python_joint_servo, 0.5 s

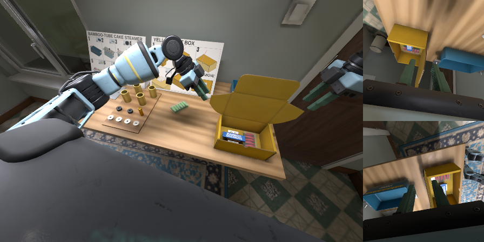R joints 110 34 -71 63 89 -103 -67, 611 -272 225, -2 15 -99, -99 -11 0, 36. L joints 93 35 -61 88 98 -74 -36, 562 86 191, 7 -65 -76, 99 11 -1, 35. Torso joints 455. Base. Camera 155 28 514, 58 23 -78, 37 -93 0
right.servo_j([1.925, 0.595, -1.247, 1.104, 1.560, -1.798, -1.164])
right.gripper.move(0.036)
left.servo_j([1.615, 0.604, -1.070, 1.539, 1.712, -1.288, -0.632])
left.gripper.move(0.035)
torso.move(0.455)
base.move(0.000, 0.000, 0.000)

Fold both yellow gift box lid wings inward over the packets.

right.servo_j([1.924, 0.595, -1.247, 1.104, 1.557, -1.796, -1.164])
left.servo_j([1.618, 0.596, -1.072, 1.524, 1.708, -1.290, -0.636])
